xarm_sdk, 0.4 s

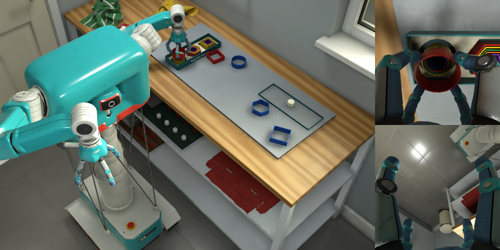R 431 -241 387, 0 0 -100, 0 100 0, 126, tips 0 -73 123, 72 0 123, 0 72 123, -72 0 123. L -108 547 80, 0 0 -100, -67 74 0, 62, tips 0 38 123, 38 0 123, 0 -38 123, -38 0 123. Base. Camera 1206 -560 1459, -50 44 -75, 67 74 -2
right.set_servo_cartesian([430.6, -241.0, 387.4, 179.9, 0.2, -180.0])
right.set_gripper_position(850)
right.move_thumb(0.0, -72.6, 123.2)
right.move_index(72.4, 0.0, 123.3)
right.move_middle(0.0, 72.4, 123.3)
right.move_ring(-72.4, 0.0, 123.3)
left.set_servo_cartesian([-107.7, 547.3, 80.3, 179.8, -0.2, -137.8])
left.set_gripper_position(420)
left.move_thumb(0.0, 38.1, 122.9)
left.move_index(38.1, 0.0, 122.9)
left.move_middle(0.0, -37.6, 122.8)
left.move_ring(-37.5, 0.0, 122.8)
base.move(0.0, 0.0, 0.0)

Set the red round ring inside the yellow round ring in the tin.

right.set_servo_cartesian([430.8, -241.1, 387.4, 179.9, 0.2, -180.0])
right.move_thumb(0.0, -72.5, 123.2)
left.set_servo_cartesian([-108.3, 547.4, 61.1, 179.8, -0.2, -137.8])
left.set_gripper_position(318)
left.move_thumb(0.0, 32.0, 121.9)
left.move_index(27.6, 0.0, 120.9)
left.move_middle(0.0, -28.0, 120.8)
left.move_ring(-28.4, 0.0, 120.8)
